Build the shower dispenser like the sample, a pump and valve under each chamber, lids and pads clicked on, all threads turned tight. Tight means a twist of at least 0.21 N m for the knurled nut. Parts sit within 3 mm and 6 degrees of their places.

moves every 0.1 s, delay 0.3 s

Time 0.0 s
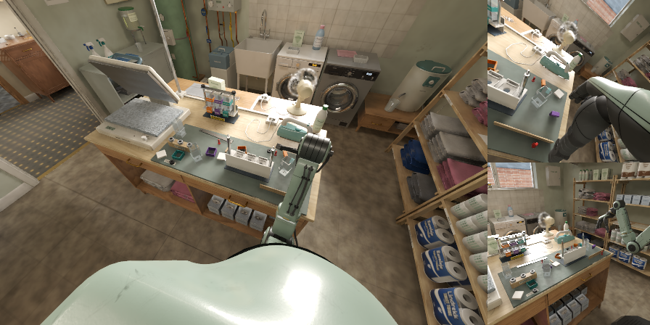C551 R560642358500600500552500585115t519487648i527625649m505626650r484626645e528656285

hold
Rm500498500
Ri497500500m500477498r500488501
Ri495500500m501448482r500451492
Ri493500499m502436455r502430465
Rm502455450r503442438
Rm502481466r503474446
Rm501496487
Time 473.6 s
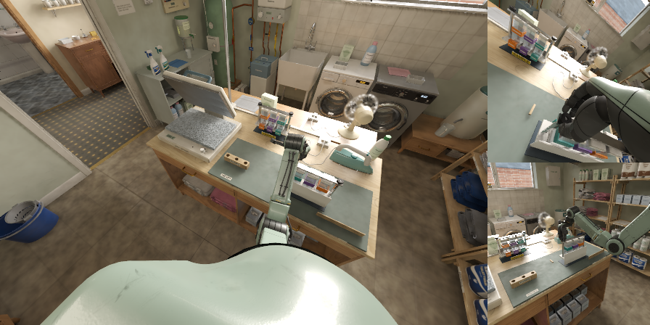C551 R565674394500600500564500577024t520533649i531575651m508576650r487548579e525652293

Rt501520495i499490497m500494497r500501497
Rt502524493i498487496m500491496r500500496
Ri498488496m500490496
Rr500500497
R500500500500507500500t502522493i498488496r500500497
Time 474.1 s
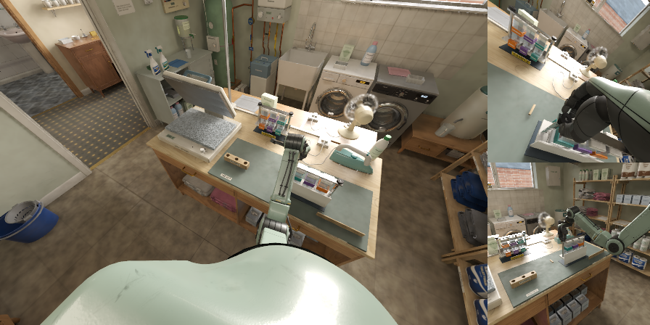C551 R565674394500600500564500577021t519535649i531574650m508575650r487549578e525652293

R500500500500521500500m499490496r500500497
R500500500500529500500t503522493r500501497
R500500500499530500500t506525492i498487496m499487495r500501497
R501500499499527500500t509528491i497487496m499485494r500501497
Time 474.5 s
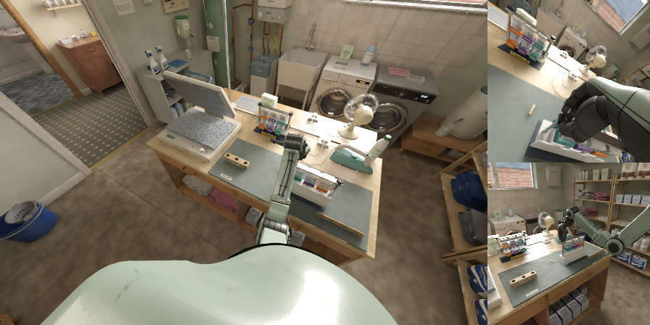C551 R565674394500600501571500571020t518535649i531574650m509575650r487548573e523652294

R501500499500524500500t512531489i497486495m499483492r500501497
R501500499500517500500
R501499499499508500500t514531489r500502498
Rt515531489
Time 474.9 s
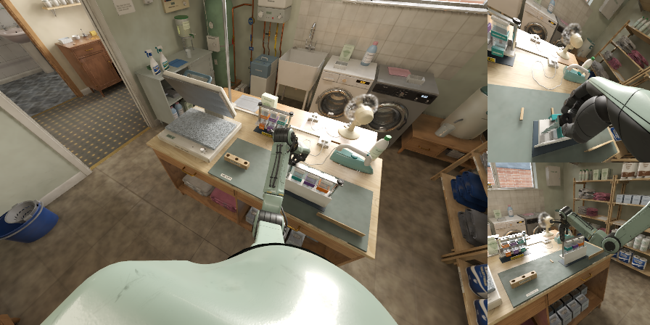C551 R565674394500600501593500536019t513536648i532572650m508576650r487550570e521648301

hold
R501499498500501500500t517531489i496486495
hold
hold
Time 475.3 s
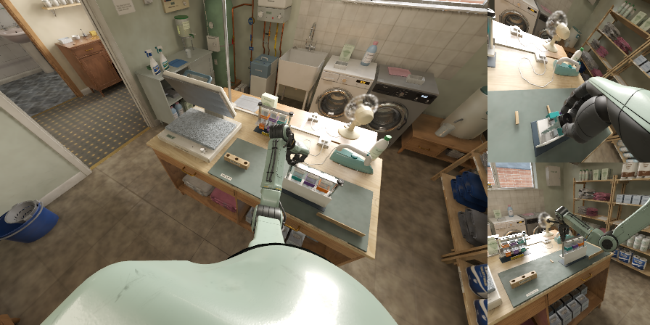C551 R565674394500600500597500525019t512536648i532571650m508576650r486552567e521646302

R501500499500499500500t509516496i498493498m500491497
R501499499500498500500t499500500i500499500m500499500
R501498498500498500500t499500500i500501500m500501500
R501498499499495500500t500499500
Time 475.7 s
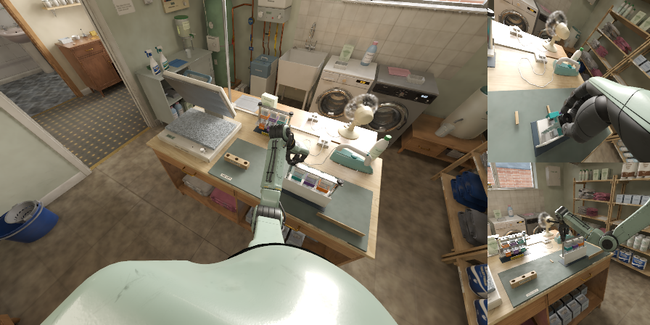C551 R565674394500600501597500525019t513536648i532572650m508576650r487552567e521647302

R501498499499482500500i499501499m500501499
R500498499500470500500t501500500
R500499499501471501500t501497500i500505500m500505500r500500501
R500501500501477501500t504494500i499509500m500506500r500498505
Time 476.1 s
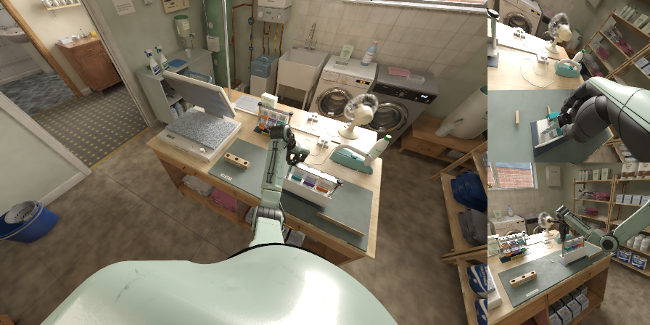C551 R565674394500600500594500533023t512533648i533574650m508577650r487552567e521648300

R500501501500480500500t505496500i498509500m500504500r500497508
R500502500500482500500t505499500i499504500m500501500r500497508
R500501500501489500500i499500500r500499506
Rr500500504
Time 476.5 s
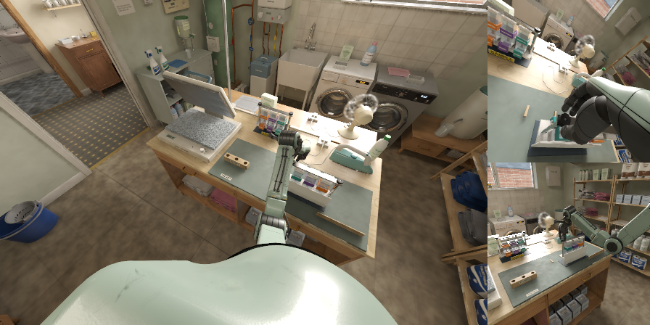C551 R565674394500600500574500567033t515529649i532581650m508582650r487550570e524652295

Rr500500503
hold
Rt501501500i500499500m500498500
Rt501505500i500496500m500495500
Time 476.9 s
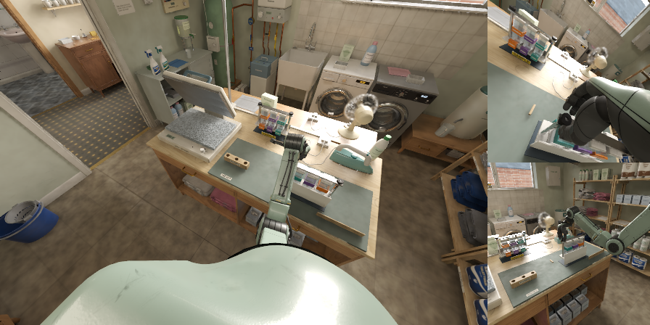C551 R565674394500600500564500577034t519530648i531583650m508583650r487548578e525652293

Rm500495500
Rt500504500i500496500m500495500
Rt500499500i500496500m500495500
Ri500496500m500495500
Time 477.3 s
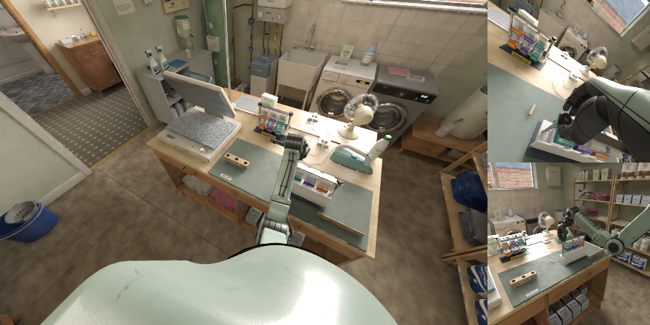C551 R565674394500600500564500577028t520533649i531579650m508578650r487548580e525652293

Ri500496500m500500499
Ri500496500m500501499
Rt500502500i500501500m500498499
Rt501513497i499495498m500492498r500500498
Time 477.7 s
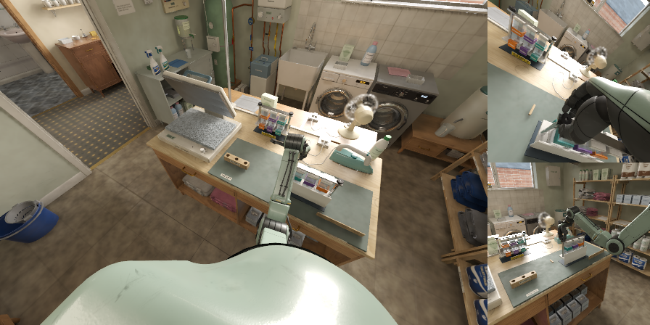C551 R565674394500600500564500577025t520531649i531575650m508575650r487548580e525652293

Rt502522494i498490497m499488496r500500496
hold
Rt501520494i499490497m499489496r500500496
Rr500500497
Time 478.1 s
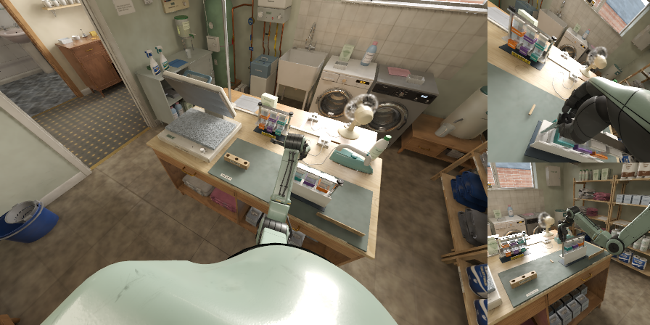C551 R565674394500600500564500577022t520534648i531575650m508575650r487548578e525652293

R500500500500502500500r500500497
R500500500500514500500r500501497
R500500500500526500500
R500500500499530500500r500501497
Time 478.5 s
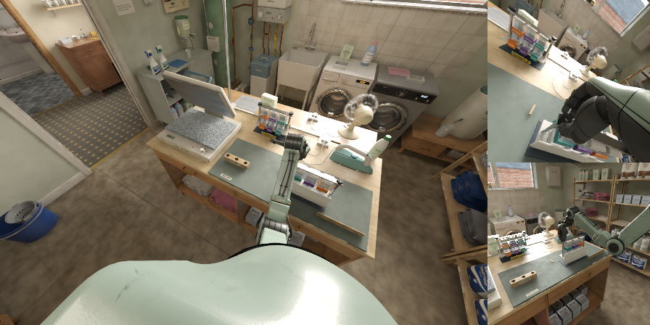C551 R565674394500600500565500576021t520534648i531574650m507574650r487548573e525652293

R500500499499529500500t505521494i498491497m500488495r500501497
R500500499500526500500t509524493i498490497m500485494
R501500498500521500500t512527491i497490496m499483492r500501498
R501500498499512500500t514528491m498481492r500502499
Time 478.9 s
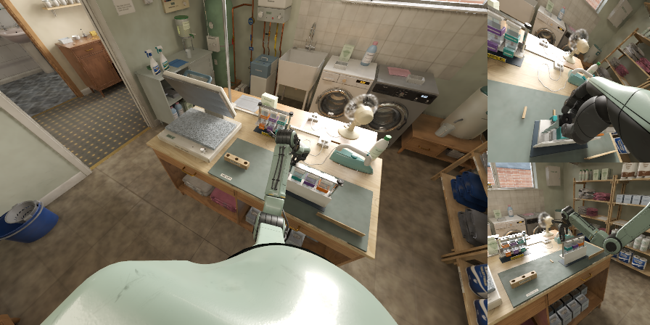C551 R565674394500600500590500544019t513535647i531572649m508576650r487550569e522649298

R500500498499505500500t515528491i497490496
Rt516528491
hold
Rt517528491i497489496
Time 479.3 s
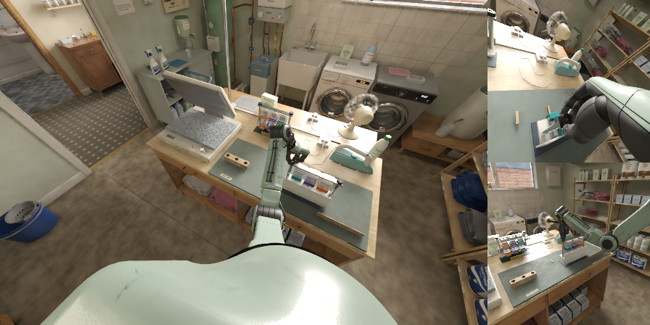C551 R565674394500600500597500525018t511536647i531572649m507575650r487552568e521646302

hold
Rt514521494i497491497m500487494
R501500498500500500500t505507499i499497499m500495498
R501500498500498500500t499500500i500500499m500501500
R501499498500498500500t500499500i500501500
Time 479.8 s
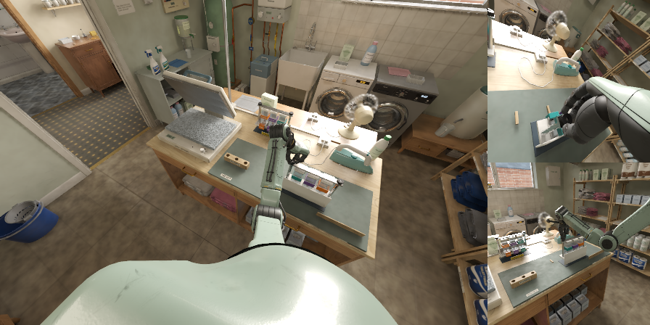C551 R565674394500600500597500525018t512536647i532572649m507575650r487552568e521646302

R500498498500496500500
R500498499500482500500t501500500i499500500m500501500
R500499499500470500500t500497500i500502500m500503500
R500499499500471500500t503494500i499506500m500507500r500498503
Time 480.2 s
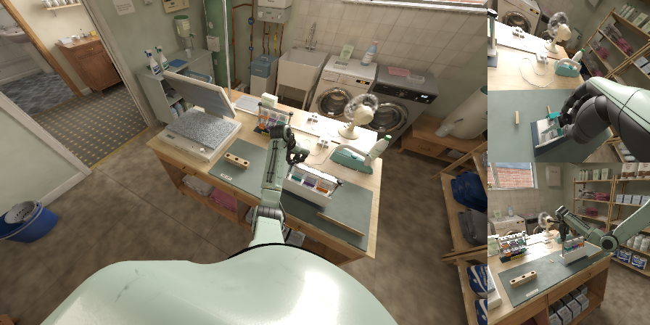C551 R565674394500600500596500528022t511534648i532574649m507576650r487552568e521647301

R500500500500476500500t505495501i499508500m501505500r500499506
R500501501501479500500t506498501r500499506
R500502500501482501500t504501501i500502501r500499507
R500501500500490501500t503501500r500498505
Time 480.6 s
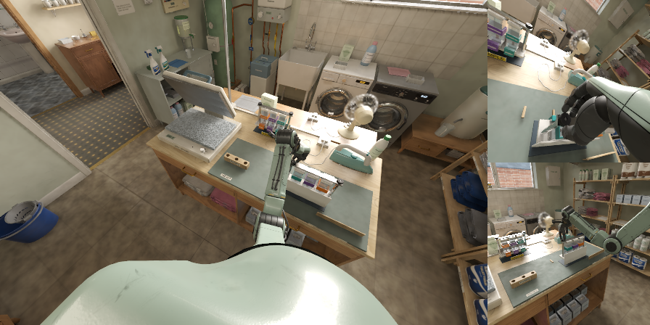C551 R565673394500600500579500561031t513530648i531579650m507581650r487551569e523651296

R500500500500497500500t502501500i500499500r500498505
hold
hold
Rt500502500i500498500m501497499
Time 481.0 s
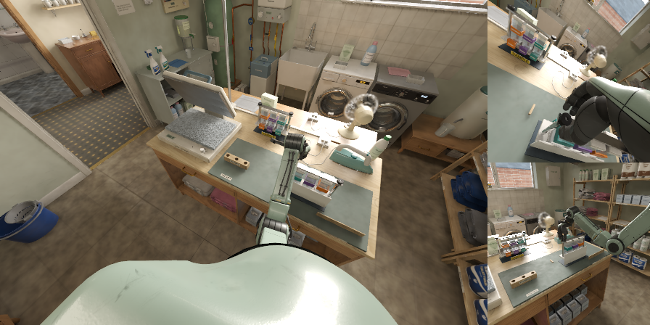C551 R565674394500600500564500577034t518530649i531582650m508582650r487549578e525652293

Rt500505500i500495500m501494499
hold
Rt500505500i500495500m500495500
Rt500499500i500495500m500501500
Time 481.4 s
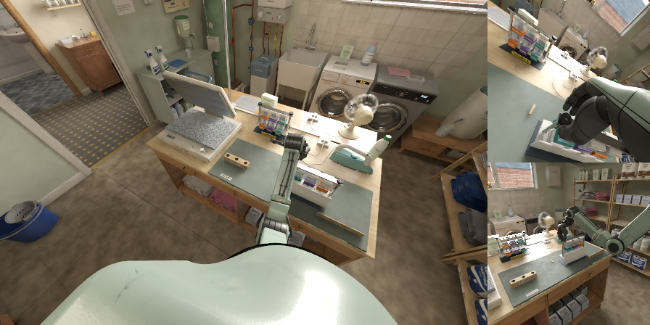C551 R565674394500600500564500577031t519531649i531581650m508581650r487548580e525652293

Ri500498500
Rt501512497i499496498m499495498r500500499
Rt502524493i498491497m499489496r500500496
Rt502520494i499493497m499491497
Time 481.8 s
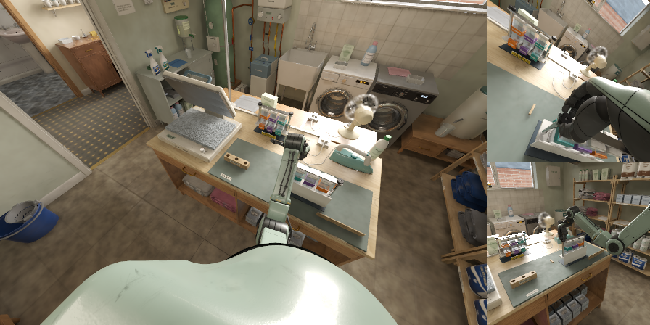C551 R565674394500600500564500577025t519532649i531576650m509578650r487548580e525652293

Rt502520494i499492497r500500496
R501500501500502500500t502520494i498490497m500491497r500500497
R501500501500513500500r500500497
R501500500500526500500t502524492i498489497m500490496r500501497
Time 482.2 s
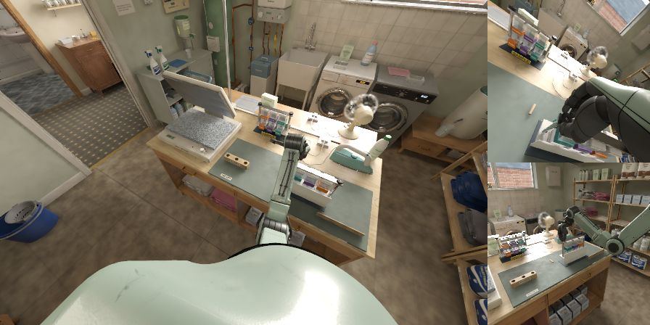C551 R565674394500600500564500577021t520535648i531575649m508576649r487548576e525652293

R501500500500530500500t503527491i498488496m500489495r500501497
R501500500500529500500t506528490i498488496m499488495r500501497
R501499499500526500500t509529490m499486494r500501497
R501499498499521500500t512528490
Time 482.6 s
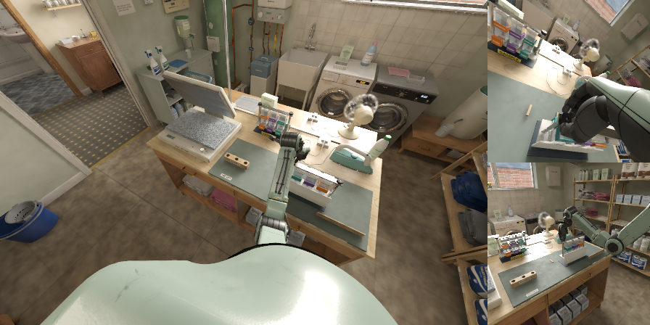C551 R565674394499600500582500558020t516536648i531574649m508576649r487549572e522650297

R502499498499513499500t515528491m499484494r500501498
hold
Rt517528491r500502499
hold
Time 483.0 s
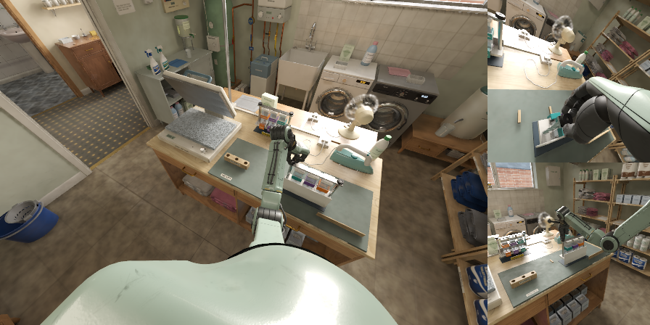C551 R565674394500600500596500527018t510537647i531572649m508577649r487550569e521646302

Rt518528490
hold
Rt515522493i498492497m499488495
Rt505507499i499497499m500496499
Rt499500500i499500500m501500500
R501499499t500499500i499501500m500501500
R501499499500501501500
Rt501500500i500500499m500501500
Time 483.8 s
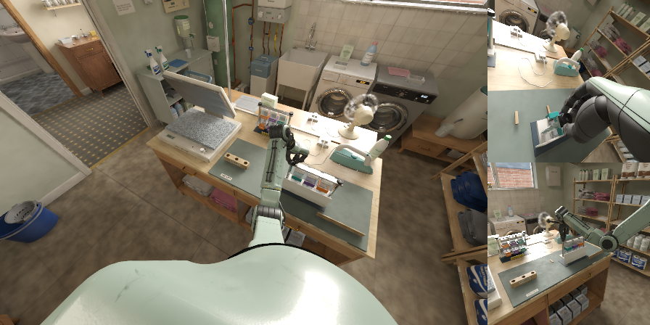C551 R565674394500600500597500525019t511536647i532573649m508577650r487552567e521646302

R500498500t501498500i500502500m500503500
R500491501t503494500i500507500m500507500r500498503
R501482503t507490501i500512501m500510500r500497507
R504478511t506490501i499512501m500509500r500497508
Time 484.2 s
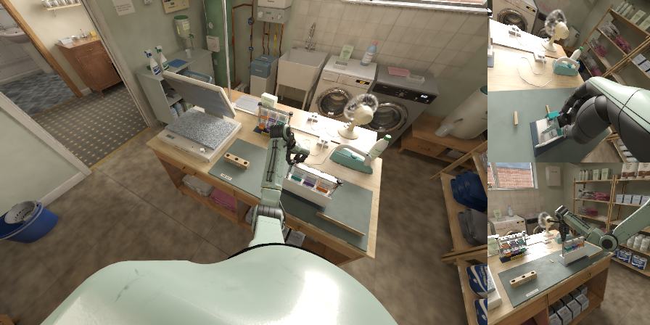C551 R565674394500600500597500524024t510534648i532575649m508578650r487552567e521646303

R507477519t505494500r500499507
R510477526r500500505
R511478529t502500500
R510480526r500500502
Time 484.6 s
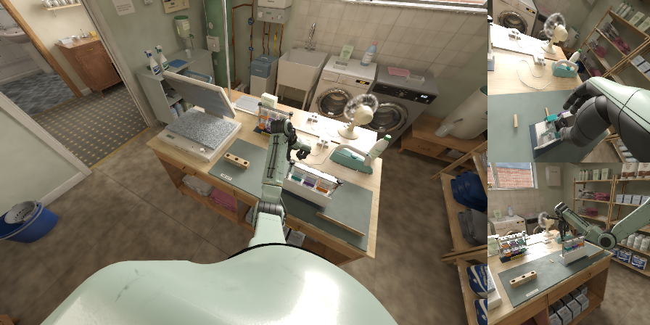C551 R567666397500600500597500524045t517524649i531588650m508588650r487549575e522641309

R508483520
R505488515
R504492510
R502496505
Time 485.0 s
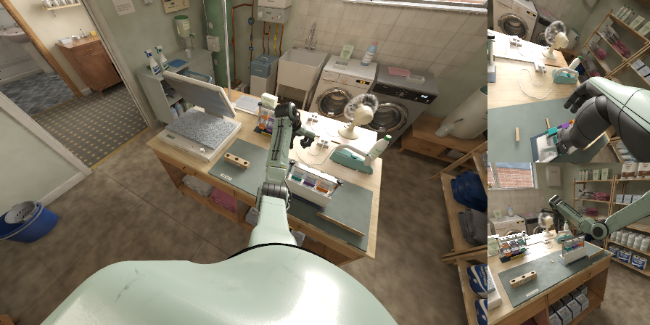C551 R571657408499600500597501524047t519523648i531589650m508589650r487549579e525629319

hold
hold
hold
hold
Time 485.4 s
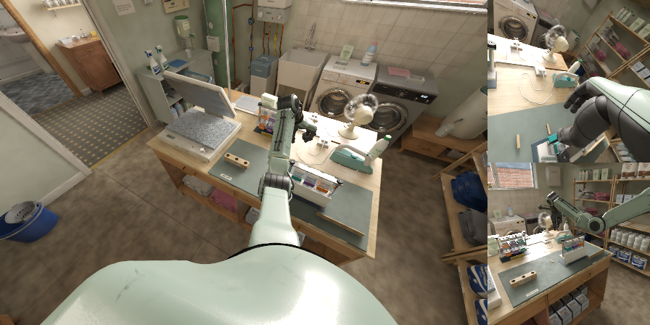C551 R572654412499600500597501524047t519523648i531589650m508589650r487549579e526626322

hold
hold
hold
hold
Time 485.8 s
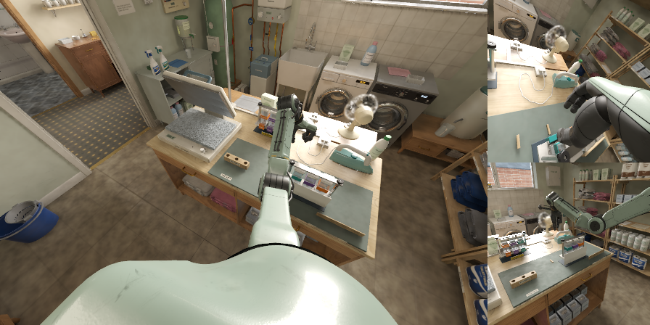C551 R572654412500600500597500524047t519523648i531589650m508589650r487549579e526626321

hold
hold
hold
hold
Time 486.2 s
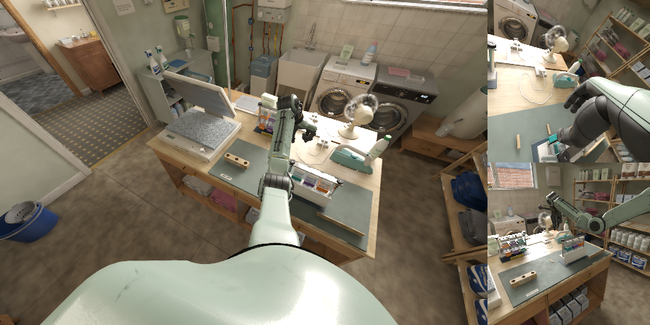C551 R572654412500600500597500524047t519523648i531589650m508589650r487549579e526626321

done
